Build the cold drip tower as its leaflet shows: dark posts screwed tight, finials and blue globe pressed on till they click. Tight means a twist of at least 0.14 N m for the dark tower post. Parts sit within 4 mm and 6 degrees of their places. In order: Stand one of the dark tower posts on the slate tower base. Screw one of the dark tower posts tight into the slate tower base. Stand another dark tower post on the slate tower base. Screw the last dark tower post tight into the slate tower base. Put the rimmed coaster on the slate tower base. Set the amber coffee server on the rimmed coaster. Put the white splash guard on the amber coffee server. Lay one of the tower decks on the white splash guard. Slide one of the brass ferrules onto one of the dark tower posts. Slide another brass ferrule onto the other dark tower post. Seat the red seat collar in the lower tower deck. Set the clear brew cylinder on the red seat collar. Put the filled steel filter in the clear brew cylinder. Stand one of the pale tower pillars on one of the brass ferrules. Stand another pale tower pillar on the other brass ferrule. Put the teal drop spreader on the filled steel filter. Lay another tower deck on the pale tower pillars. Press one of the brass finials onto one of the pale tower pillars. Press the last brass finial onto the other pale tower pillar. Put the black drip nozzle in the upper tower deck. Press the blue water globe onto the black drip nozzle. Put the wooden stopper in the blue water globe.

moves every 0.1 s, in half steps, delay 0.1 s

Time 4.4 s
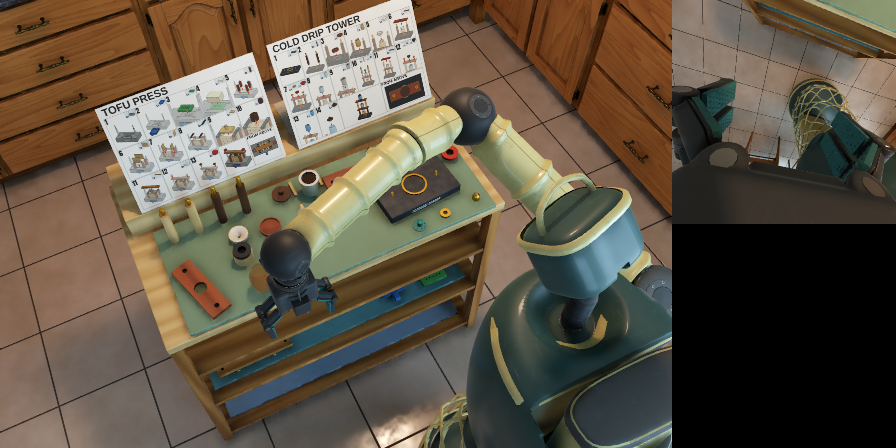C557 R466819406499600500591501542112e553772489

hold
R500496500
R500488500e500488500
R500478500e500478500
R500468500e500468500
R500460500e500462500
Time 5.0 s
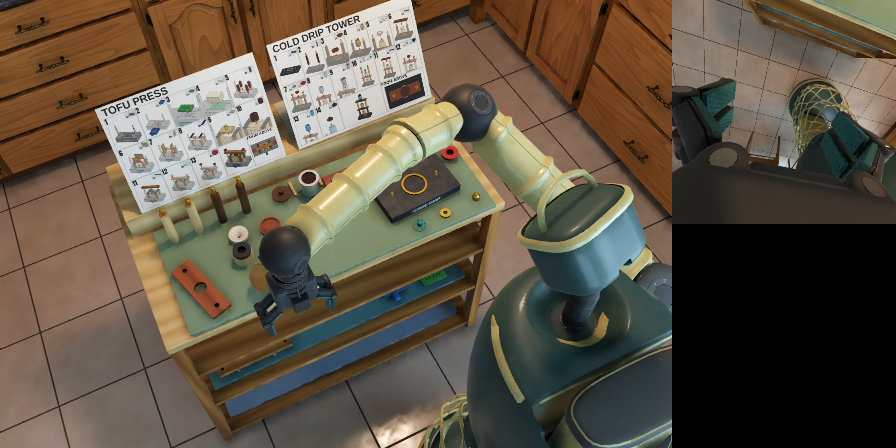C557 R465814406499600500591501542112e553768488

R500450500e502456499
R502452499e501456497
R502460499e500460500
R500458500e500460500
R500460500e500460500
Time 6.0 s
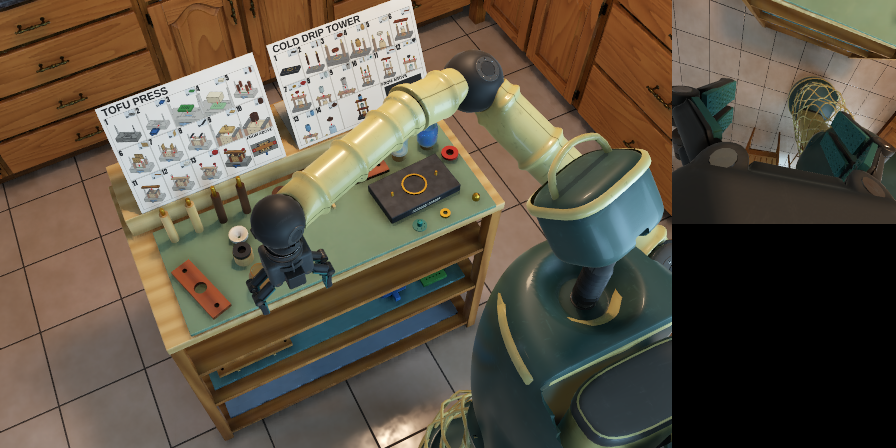C557 R465791406499600500591501541112e553745488

R502462499e500460500
R502460499e500462500
R500462500e500464500
R500464500e500464500
R499464498e498464501
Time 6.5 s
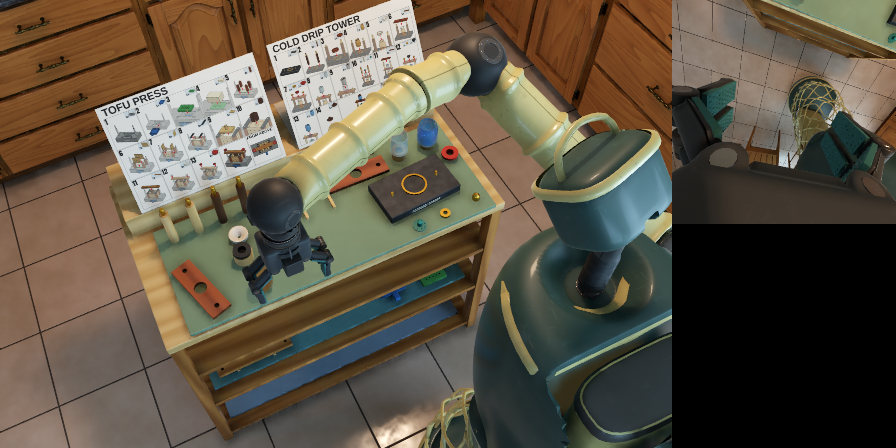C557 R466781406499600500591501541112e553736488

R499460498e498460501
R500458500e500456500
R500460500e500458500
R500464500e501462502
R500474500e499466503
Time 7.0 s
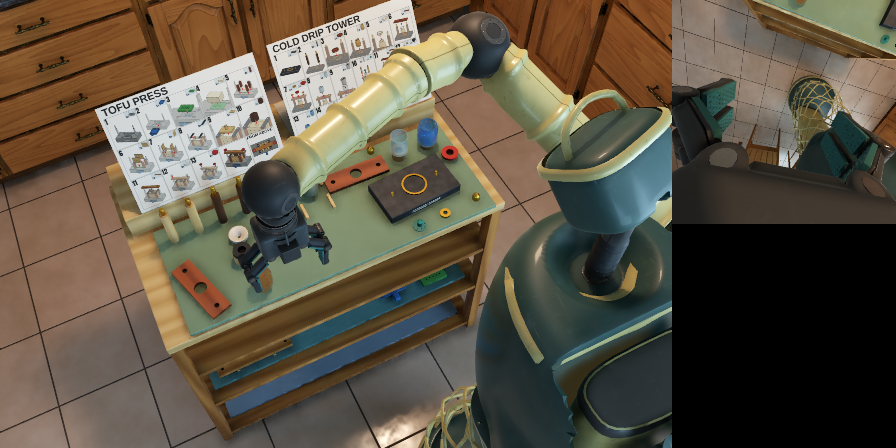C557 R465769406499600500591501542112e553723488

R500486500
hold
hold
hold
hold
hold
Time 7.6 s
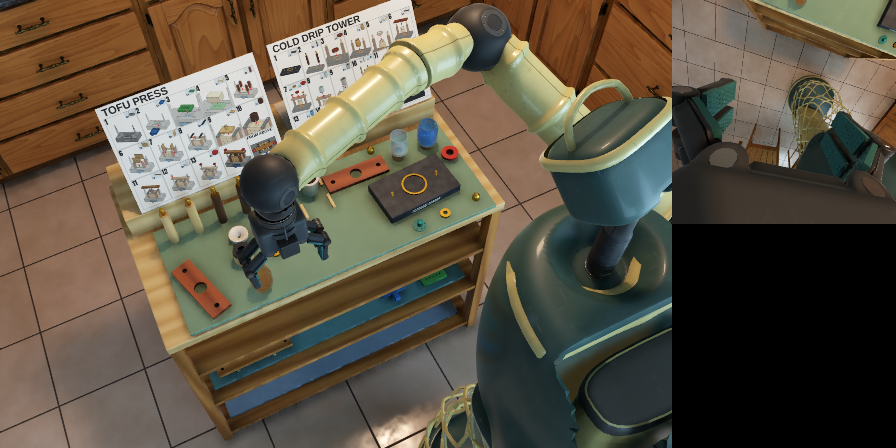C557 R465768406499600500591501542112e553721488

B500500503
B500500509
B500500516
B500500523
R499500498 B500500531
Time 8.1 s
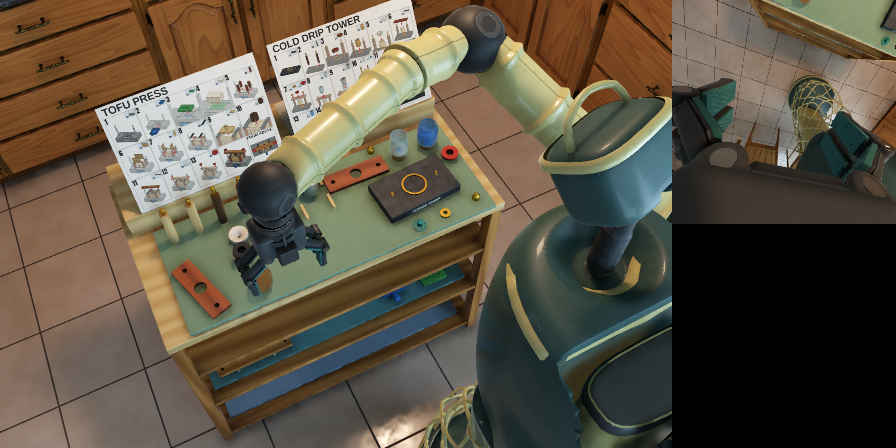C557 R464768400499600500589501546112e548721486

B500500538
B500500544
R501500497 B500500549
B500500555
B500500561
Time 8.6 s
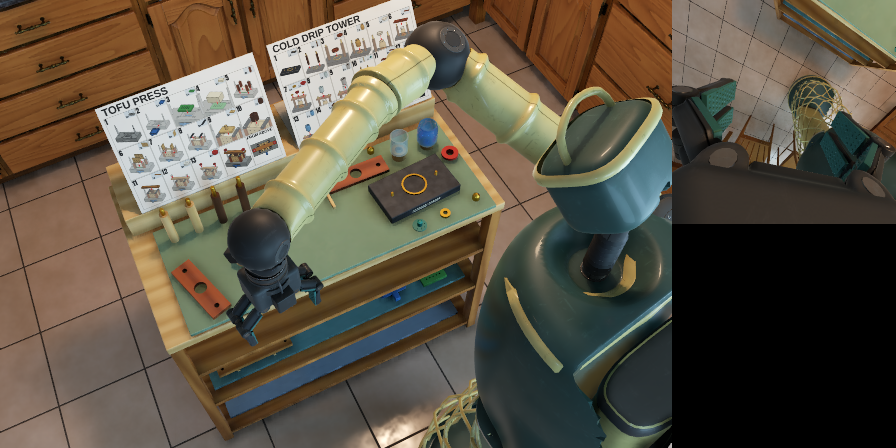C557 R463768376499600500579501561112e529721476

R499498498 B500500565
B500500570
B500500574
B500500577
B500500578
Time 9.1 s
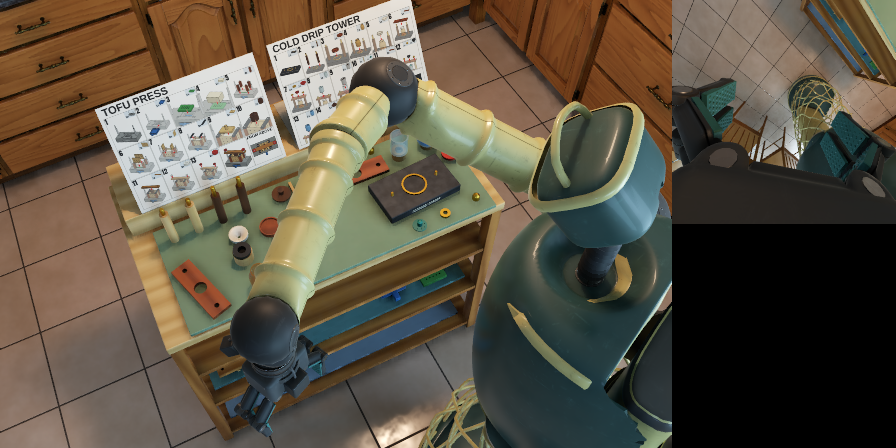C557 R469768339499600500560501580112e506721453

B500500580
B500500581
B500500581
R502500499 B500500582
B500500582
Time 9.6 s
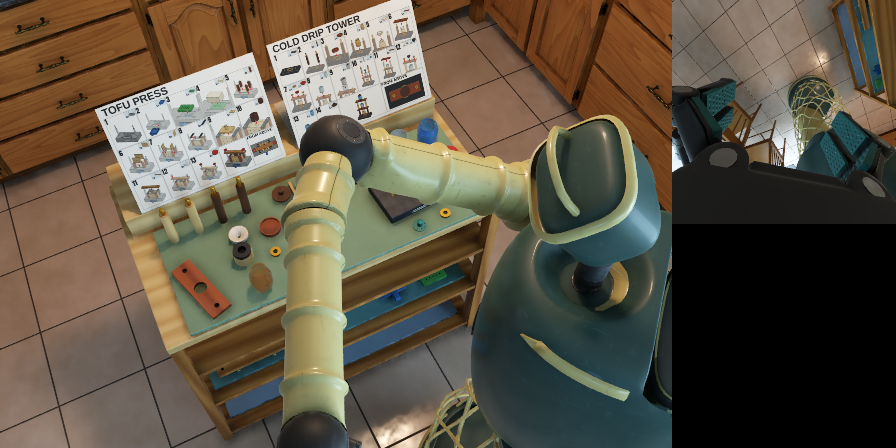C557 R487768301499600500532501595112e487721421

B500500580
B500500577
B500500573
B500500571
R500500500 B500500567
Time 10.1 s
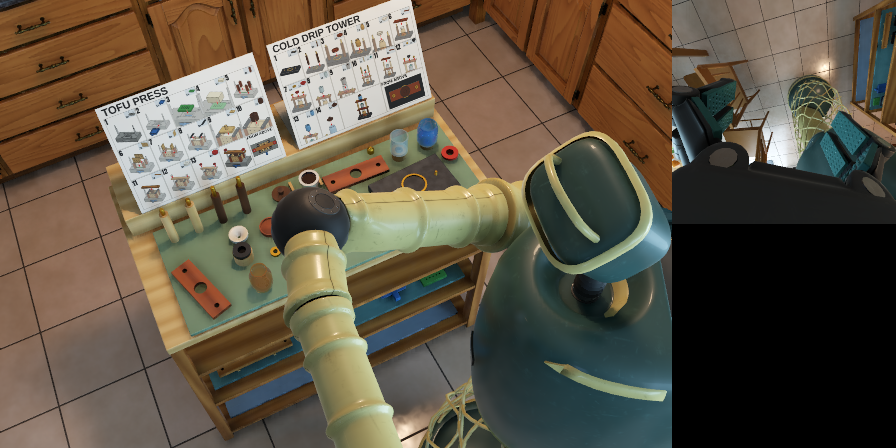C557 R515768272499600500503501600112e480721387

B500500562
B500500556
B500500551
B500500546
B500500539
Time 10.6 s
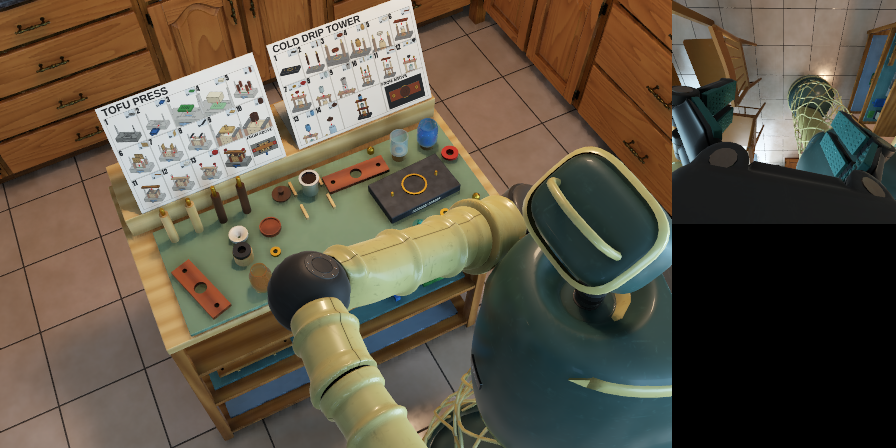C557 R539768257499600499482501598112e481721362

R498500501 B500500532
B500500526
R499498503 B500500519
B500500511
R498500501 B501500504
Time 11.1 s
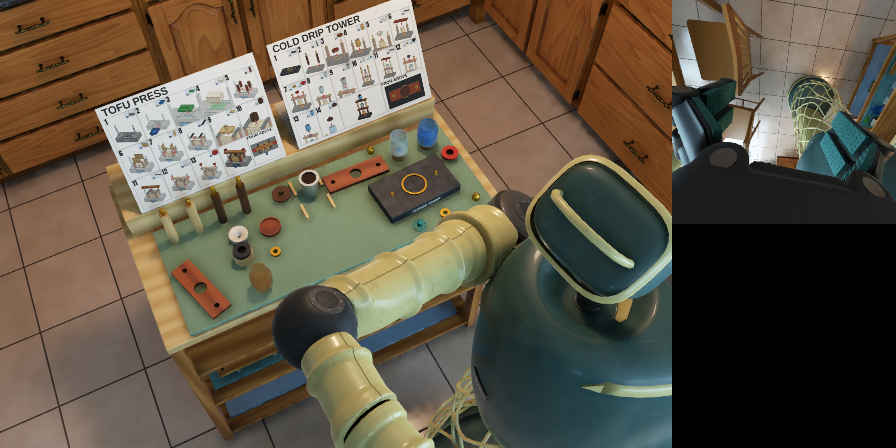C557 R550768252499600499474501596112e483721351

B508500500
B521500499
B534500500
R490502497 B545500500
B552500499
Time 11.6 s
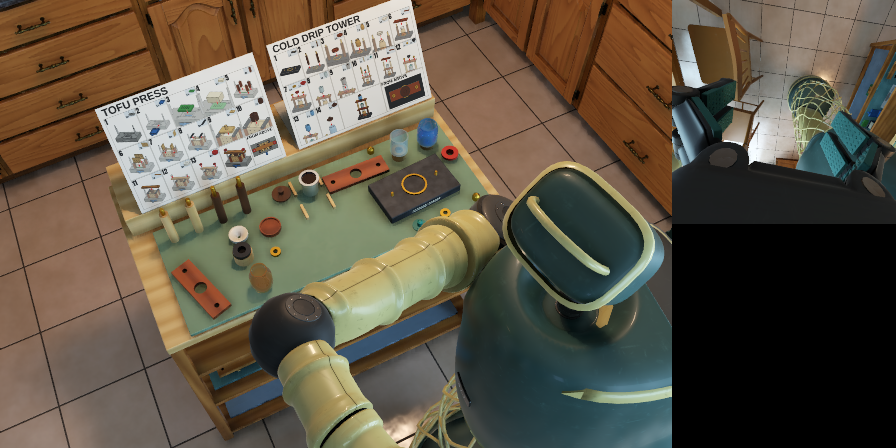C557 R537768248499600499473501596112e469721348

B557500499
B558500500
B554500500
B548500500
B537500500
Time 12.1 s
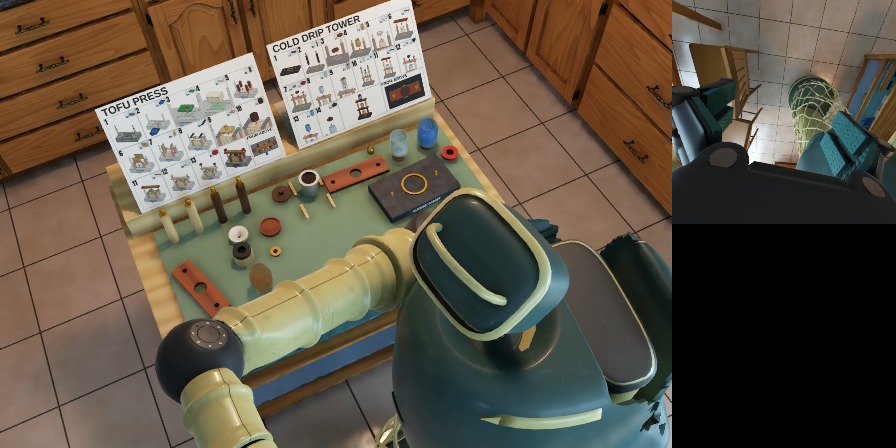C557 R507768240500600499474501596112e441721340

B525500500
B511500500
B503500496
B500500488
B499500478
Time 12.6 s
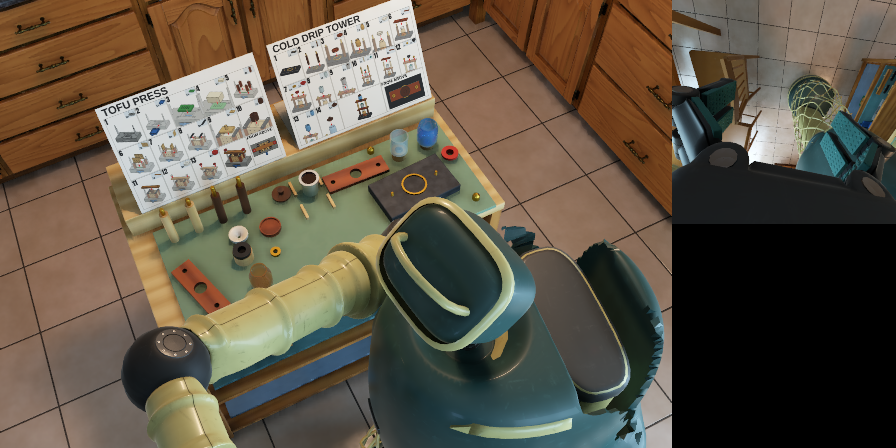C557 R500768239499600499475501597112e434721340

R494500502 B499500469
B500500461
B500500453
B499500447
R499500503 B499500440
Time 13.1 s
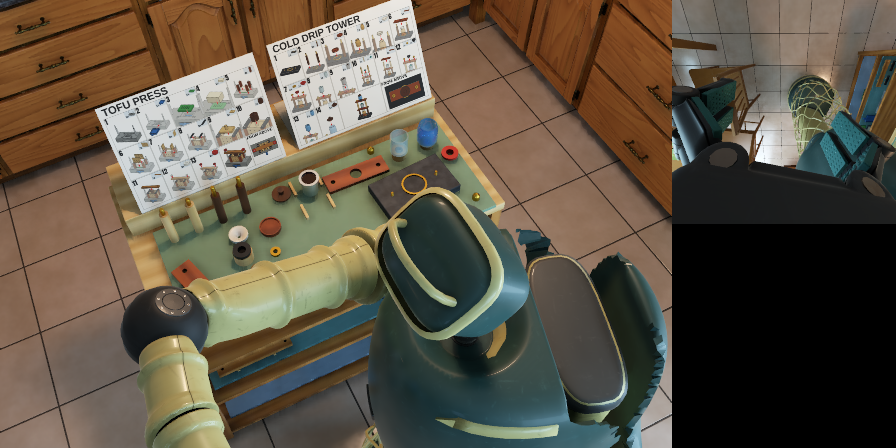C557 R480768249499600499491501600112e431721359

B500500433
B500500428
B500500425
B500500423
B500500421
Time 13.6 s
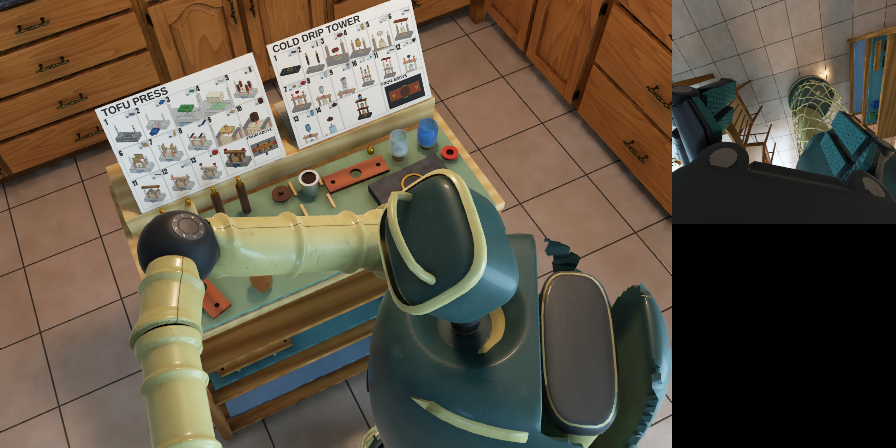C557 R451768273499600499519501598112e434721392

B500500419
B500500420
R501498502 B500500424
B500500426
B500500429
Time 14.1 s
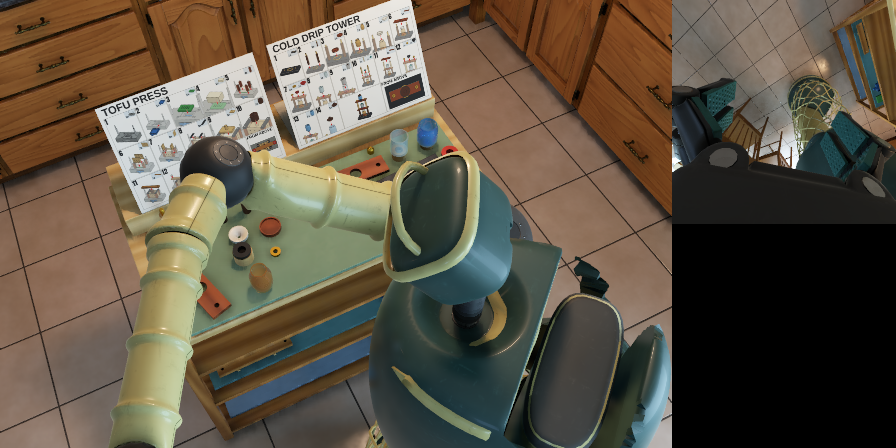C557 R428768307499600500547501588112e447721426

B500500433
B500500439
R501500497 B500500446
B500500453
B500500461
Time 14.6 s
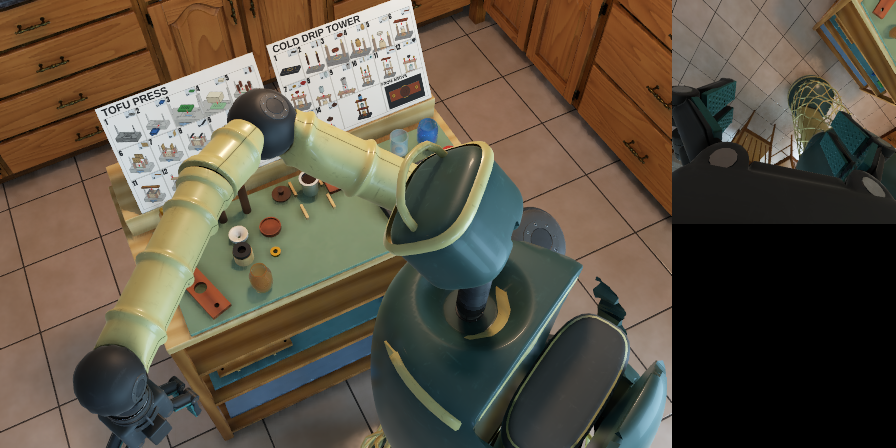C557 R418768336499600500566501575112e463721447

B500500470
R499500498 B500500479
B500500488
R501500496
hold
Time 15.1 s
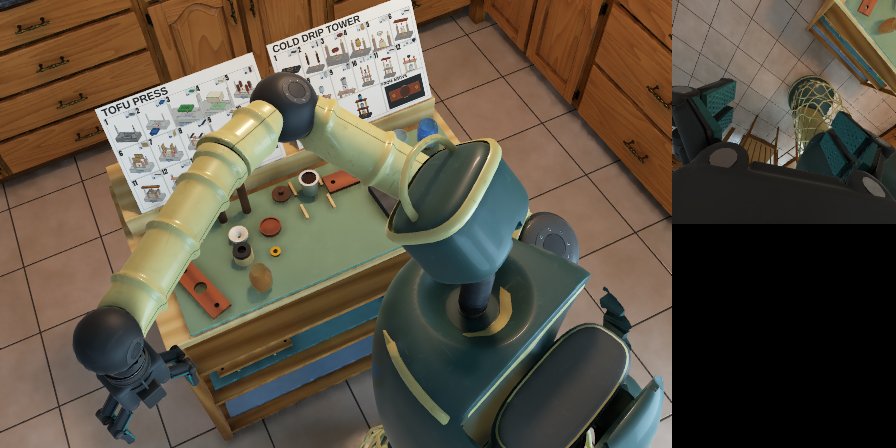C557 R416768345499600500571501571112e469721453

hold
hold
R500504517500502500500
R500512534500504500500
R499520562500506500500
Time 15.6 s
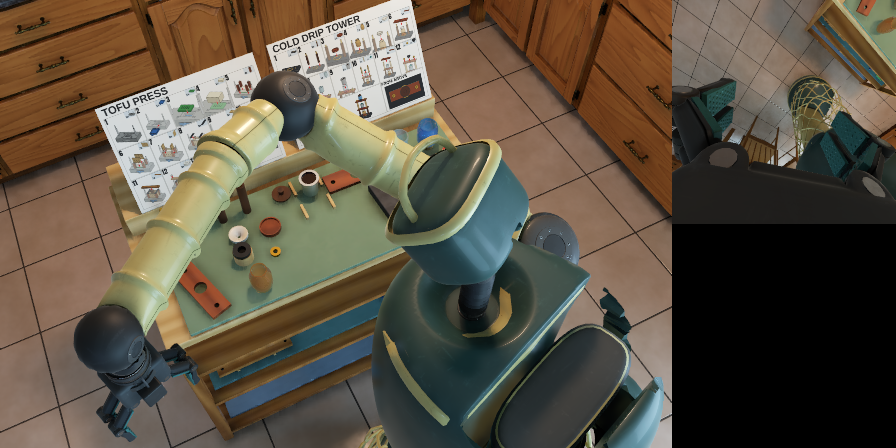C557 R416769348499600500572501569112e470721456

R499528585500508500500
R499532598500508500500
R498534601499508498500
R498532601499510498500
R498532601500510500500
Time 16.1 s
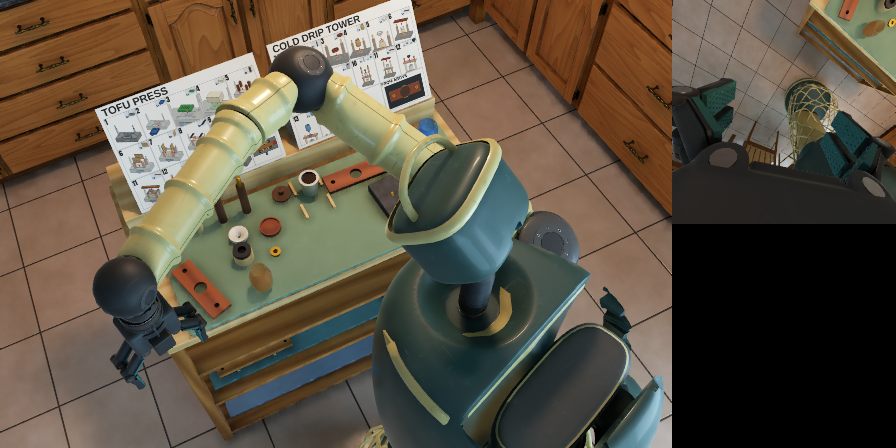C557 R415778375499600499577501563112e477727478

R498532601502510499500
R497532599502510499500
R497532599500510500500
R497532599500510500500
R497534599502510499500
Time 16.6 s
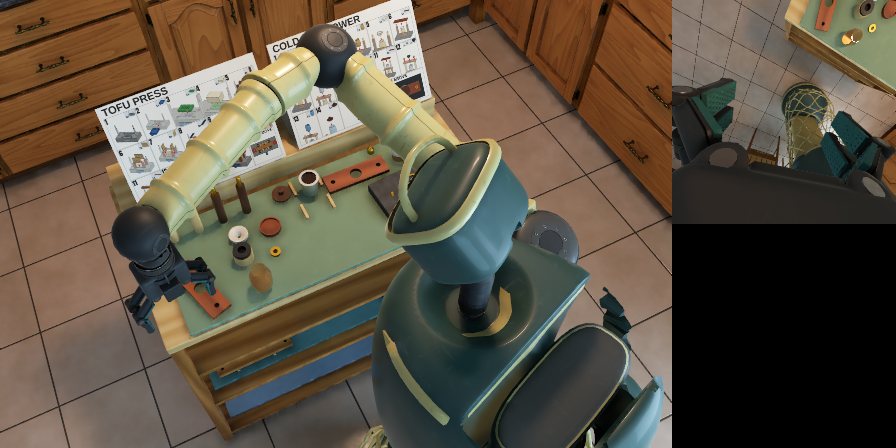C557 R414787403499600499583501556112e488734498

R497532599502510499500
R497532599502508499500
R498534601500508500500
R499532598500510500500
R499532598502510499500
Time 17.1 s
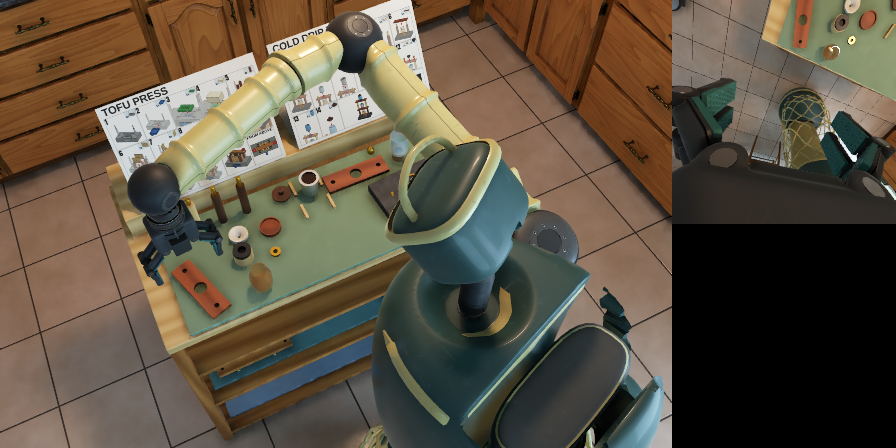C557 R413797431499600499588501548112e501742514

R497532599502510499500
R496532597500510500500
R497534599500510500500
R498534601502510499500e540530535
R497532599502510499500e537530531
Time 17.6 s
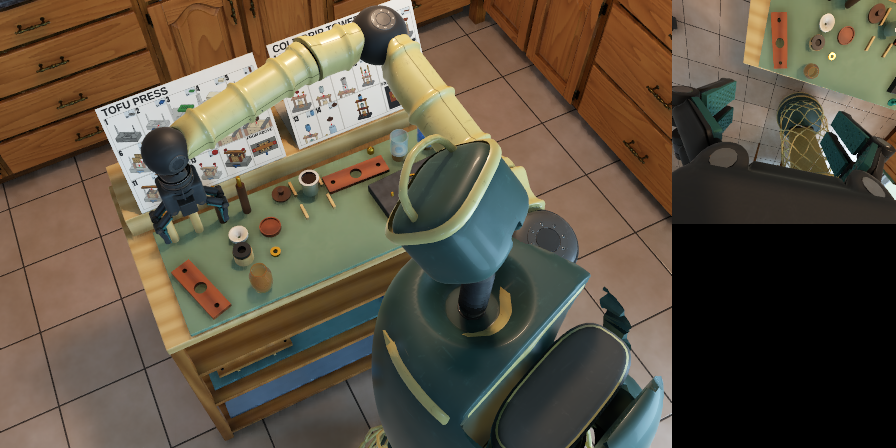C557 R412806459500600499592500539112e513750525

R496532597500510500500
R497532599500510500500
R497534599503508501500
R497534599503508501500
R496532597502510499500
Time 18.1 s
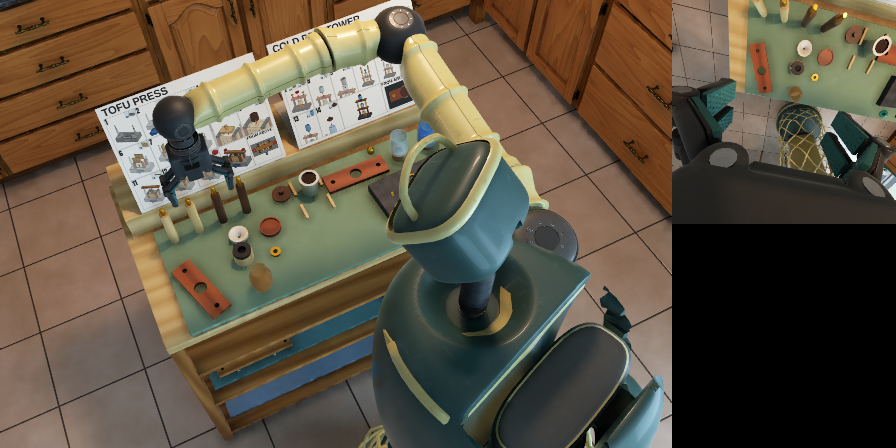C557 R411816487500600499595500531112e522757532

R496532597500510500500
R496532591501510502500
R498536566
R499538539502504499500e505526507
R498530518
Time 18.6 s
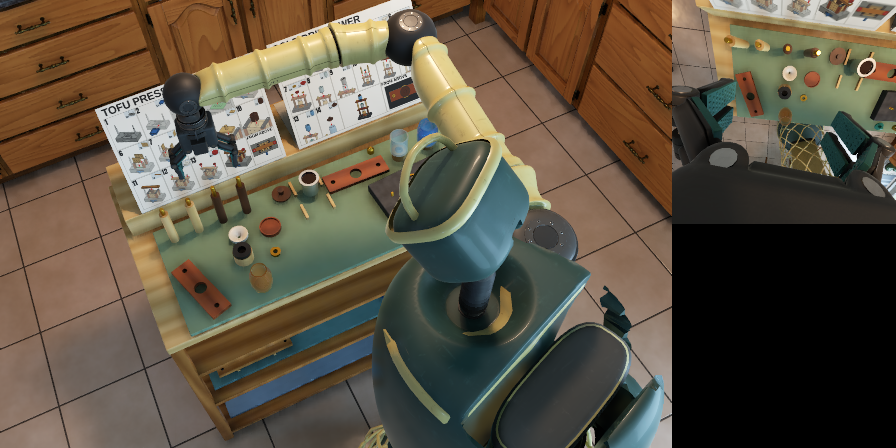C557 R410825508500600499597500524112e527763536

R499522504
R500512500
R499506498
R499502498
hold
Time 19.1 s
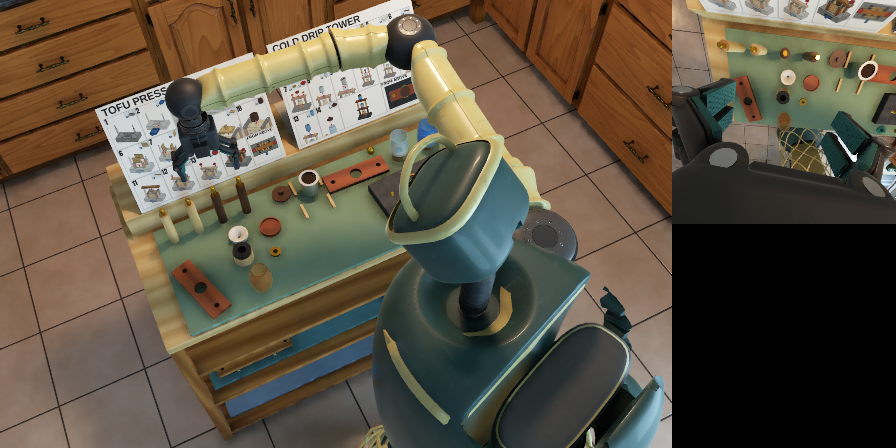C557 R410829509500600500597500524112e527765536

hold
hold
hold
R496512506500500500486
R491528516500500500460
R484550531500500500460
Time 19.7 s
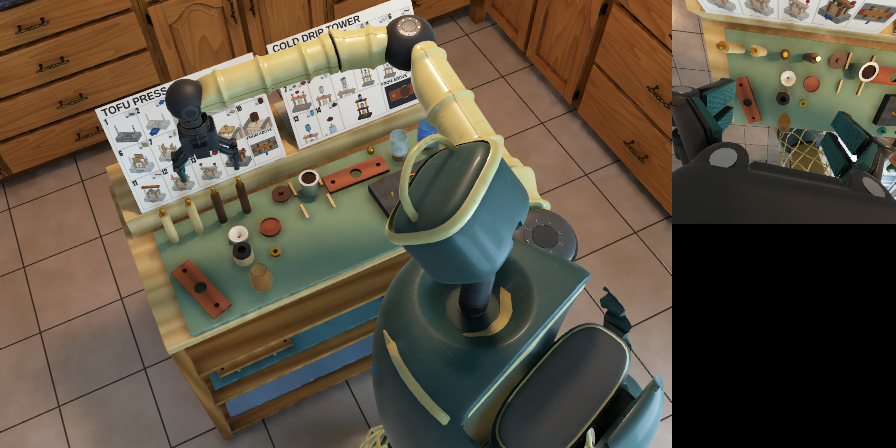C557 R409832510500600500597500524102e526767536

R479568543500498500460
R476576547500498500464
R478576544
R483566529
R491552516
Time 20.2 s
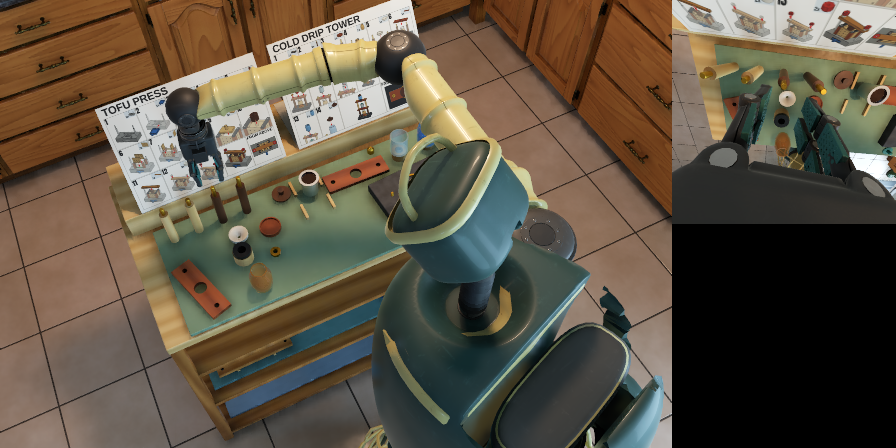C557 R404851522501600499597499525042e521777535

R498534505
R500520500
R499510498
R499506498
hold
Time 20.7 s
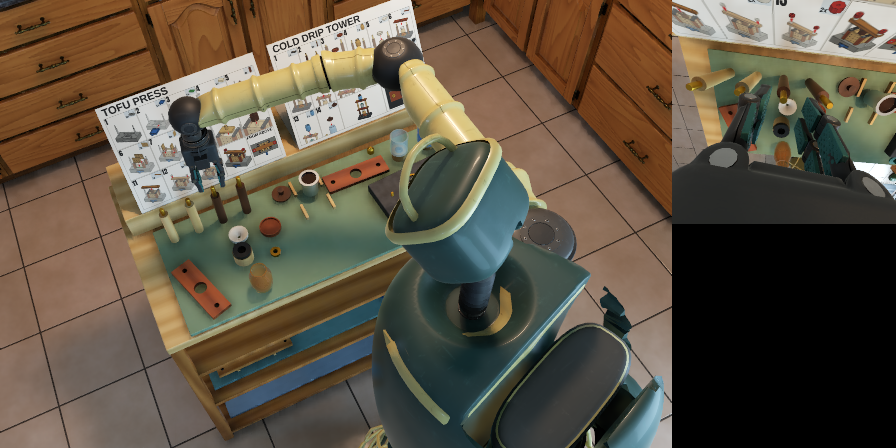C557 R403857522501600500597500525042e521779535

hold
hold
hold
R498516501e500514500
R497534503e500528500
R499552503e497528499
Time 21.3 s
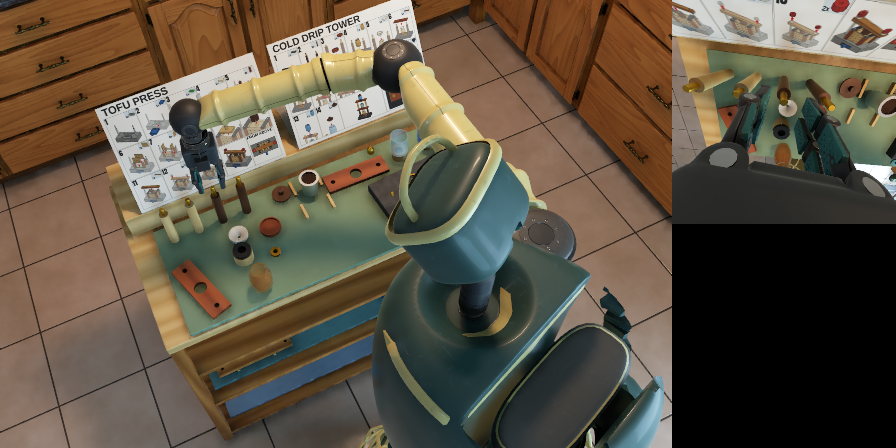C557 R403861523501600500597500525042e520783535

R498562501
R499564498
R499554498
R502540499
R502524499
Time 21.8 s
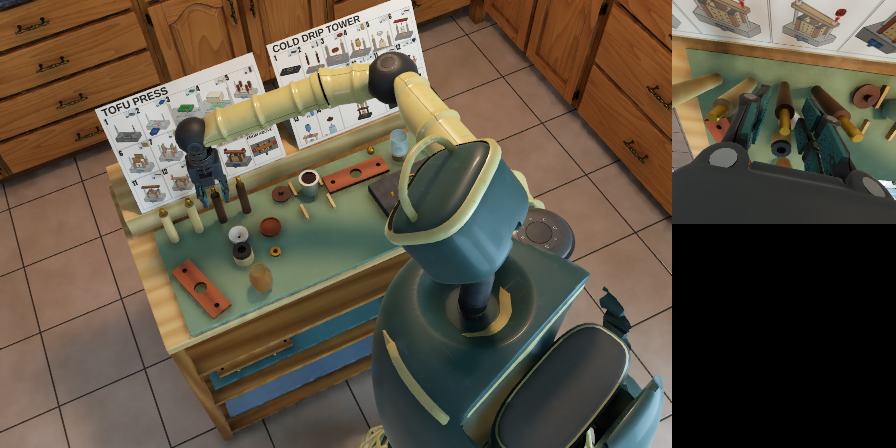C557 R403876523501600500597499525042e519790534

R500512500
R500506500
R500502500
R500500500500500500467
R499500498
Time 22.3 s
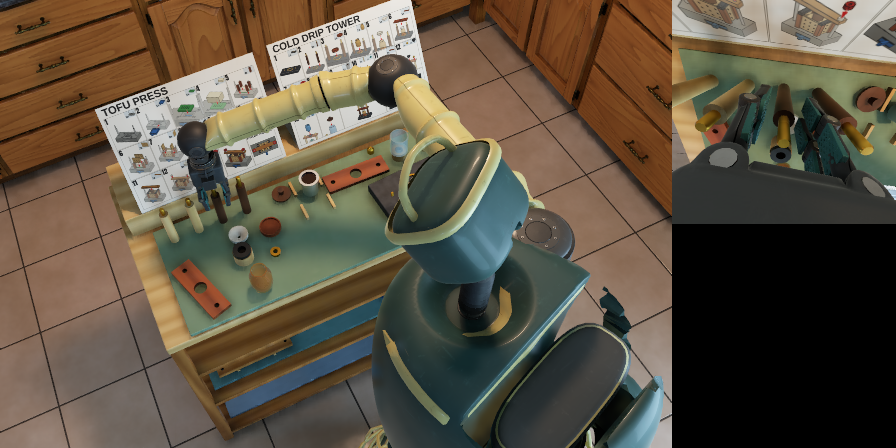C557 R403878523501600500597499525036e518791534

R499500498
hold
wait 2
R500490500
R500478500
R500466500
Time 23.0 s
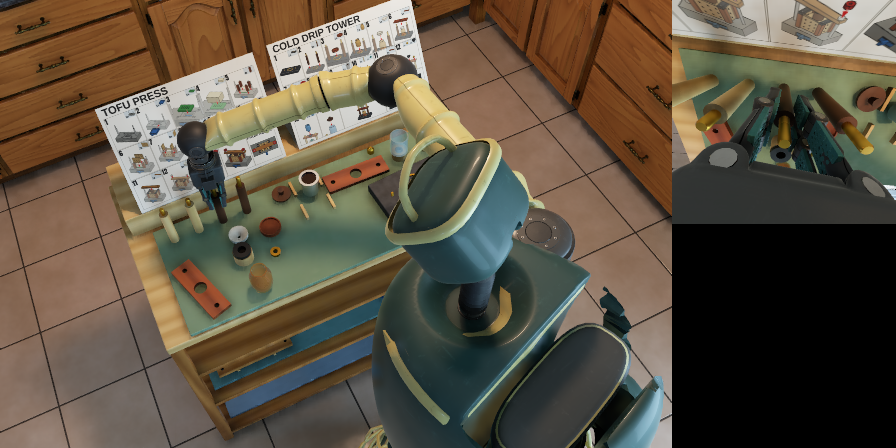C557 R403877523501600500597499525020e519789534

R499458498
R499452498
R500452500e508484504
R500462500e503488501
R500478500
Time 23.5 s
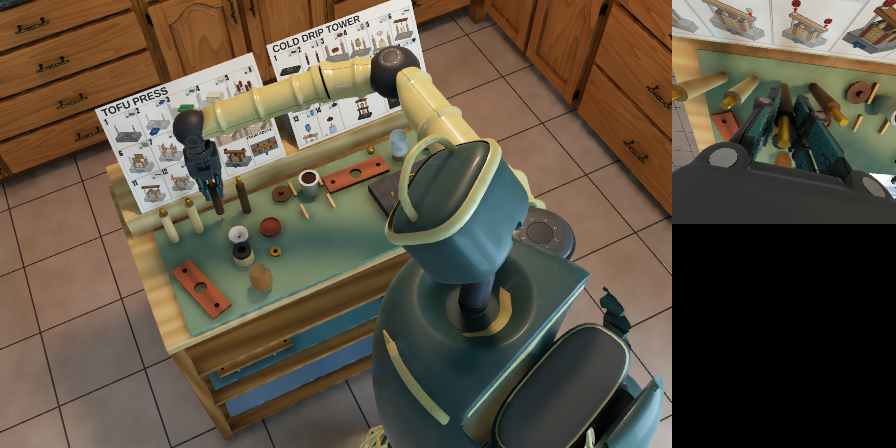C557 R403865523500600500597500525020e520784534

R499490498
hold
hold
hold
R503484501
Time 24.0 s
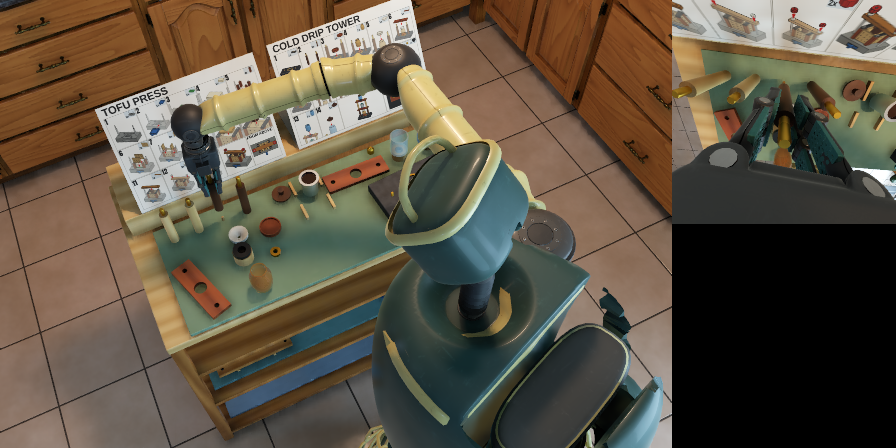C557 R403863523501600500597499525020e520783534

R506464500
R511434500500498500500
R516414503
R521406505
R523414505500498500500
